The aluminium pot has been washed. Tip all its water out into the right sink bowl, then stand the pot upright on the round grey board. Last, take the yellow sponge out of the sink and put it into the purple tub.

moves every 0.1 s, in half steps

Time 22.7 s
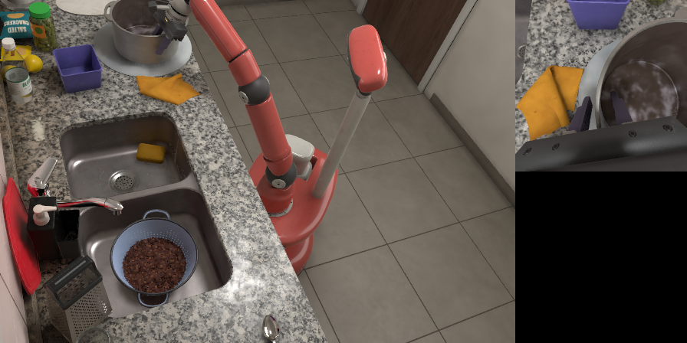C551 R463763569457590487442484580034e545764538

R500502496
hold
hold
hold
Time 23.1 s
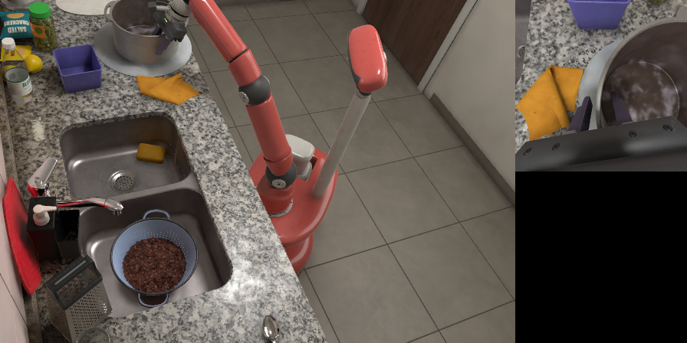C551 R463763569457590487442484580034e545764537

R512474501497500508500
R522446504493500519500
R535420505492500527500
R536412495494496531500
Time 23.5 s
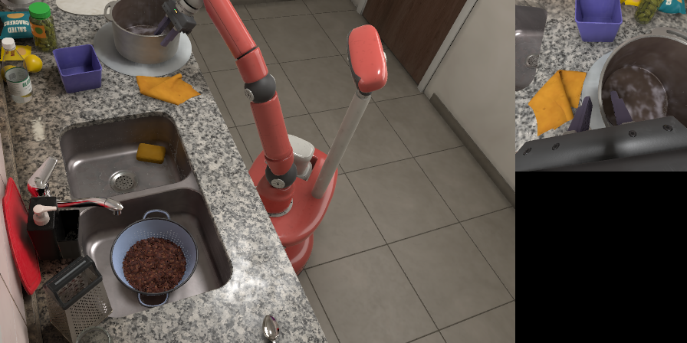C551 R468752570446582483444479580034e549762539

R524434454508490523500
R509468407523482512513
R496502376532478503500
R494522378536476499521
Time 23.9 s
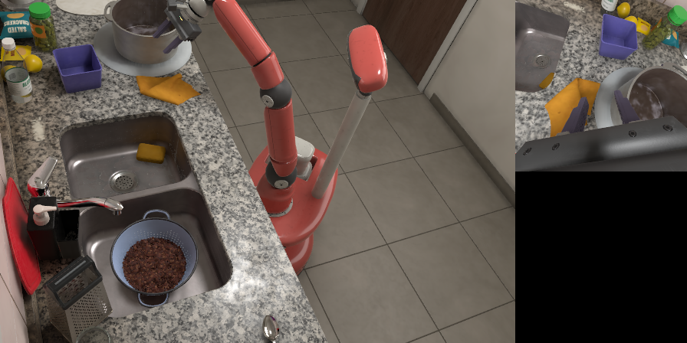C551 R468747551441580489437463568054e561757530

R493538384536476497500
R489550389534474495513
R487560391534474493500
R486566397536474493513
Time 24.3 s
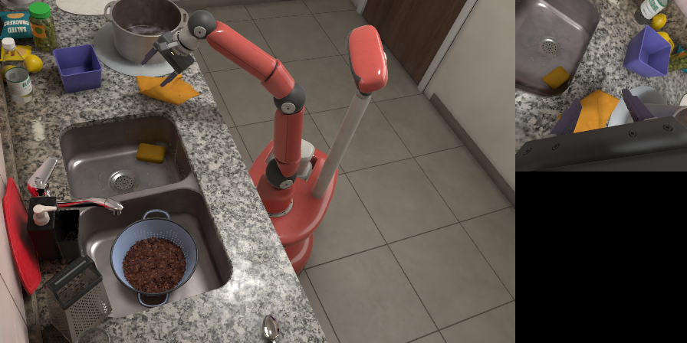C551 R466758528446584499424451544080e571755524

R486574401537472491500
R487580407537472485513
R491588416536472477500
R498596426538474471500
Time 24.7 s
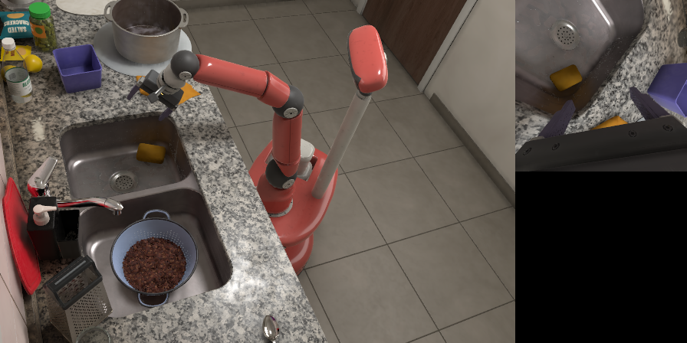C551 R463775510456589512412454514099e569755520

R507596443535478467500
R513588457529482468500
R514574473524486472500
R513556483518490478500
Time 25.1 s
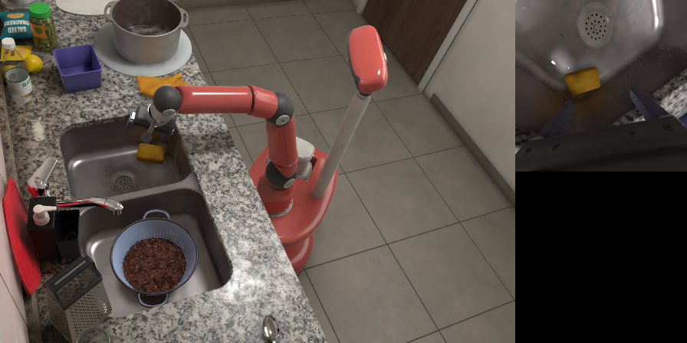C551 R465793501473593526404473495099e562757513

R509530493511496489500
hold
hold
hold
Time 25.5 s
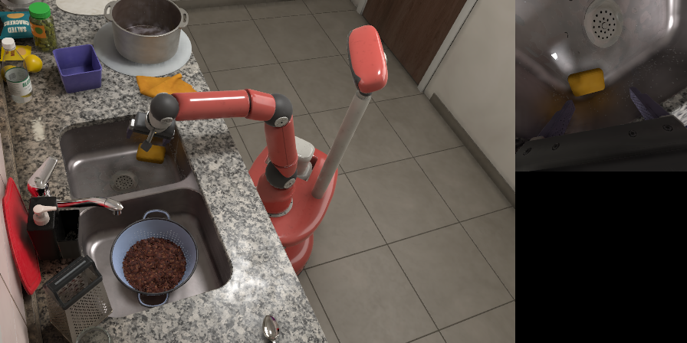C551 R466795500476592529403477493099e561758512

hold
hold
hold
R500498504
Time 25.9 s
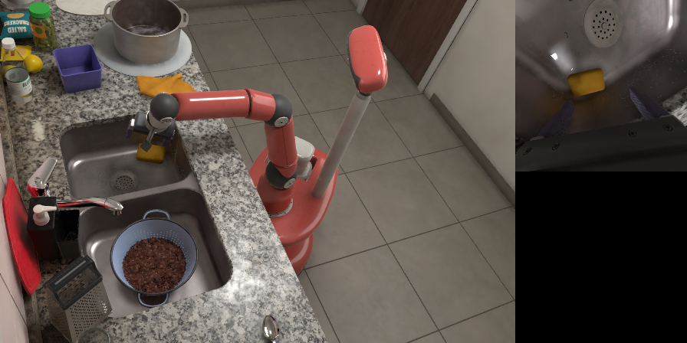C551 R466795500476592529403476494099e561758512

hold
hold
hold
R506520498505496492500
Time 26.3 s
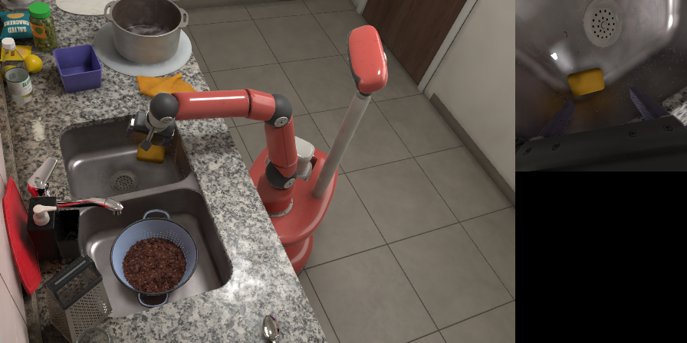C551 R466795501476592529403477493099e560758512

R511544493513494483500
R517564489518492478500
R519568492520492478500e477510486
R512564503515494485500
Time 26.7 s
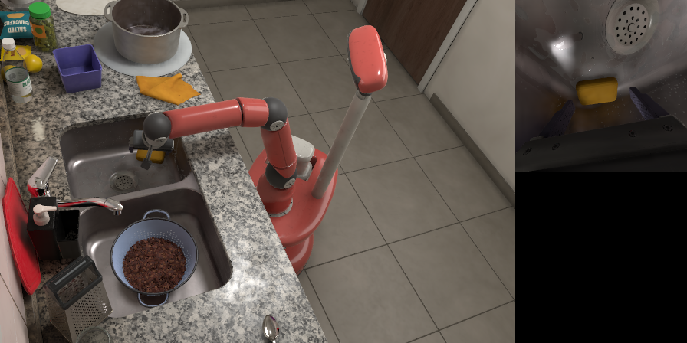C551 R469809499488591540401493486099e557760509

R501556518507498491500
R498542520
R497532516
R501518508
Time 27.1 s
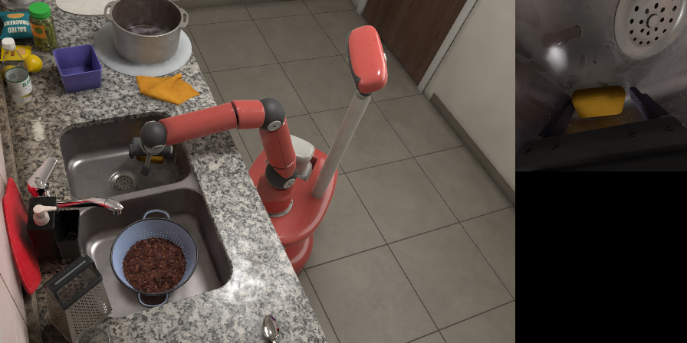C551 R468817502490590541401496486099e555760509

hold
R502498502
R502498502500500500470
hold
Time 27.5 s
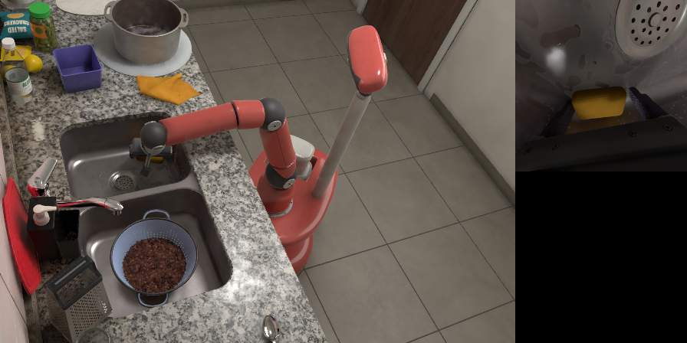C551 R468818502490590541401496486090e555760509

hold
hold
hold
hold
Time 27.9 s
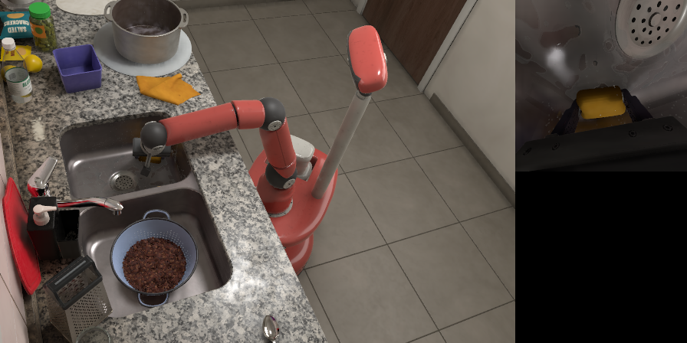C551 R468818502490590541401495485070e556760509

hold
hold
R500496500
R504480494
